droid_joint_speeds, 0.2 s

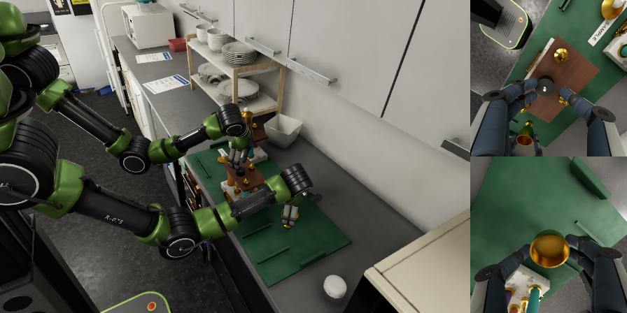R joints 6 31 76 30 -79 132, 697 -229 1104, 0 0 -100, -72 -69 0, 51, tips 0 -34 145, 12 34 147, -12 34 147. L joints -27 33 87 -33 -95 -134, 631 8 1186, -2 1 -100, 87 50 -2, 34, tips 0 26 146, 12 -26 147, -12 -25 146. Torso joints 827. Base. Camera 241 -701 1856, 36 70 -62, 89 -46 -1

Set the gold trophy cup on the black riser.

[-0.18, 0.08, 0.42, 0.07, -0.51, 0.09, 0.72, 0.000, 0.000, 0.000, 0.000, 0.000, 0.000, 0.000, 0.000, 0.000, 0.37, -0.08, 0.24, 0.17, 0.04, -0.37, 0.73, 0.000, 0.000, 0.000, 0.000, 0.000, 0.000, 0.000, 0.000, 0.000, 0.000, 0.000, 0.000, 0.00]
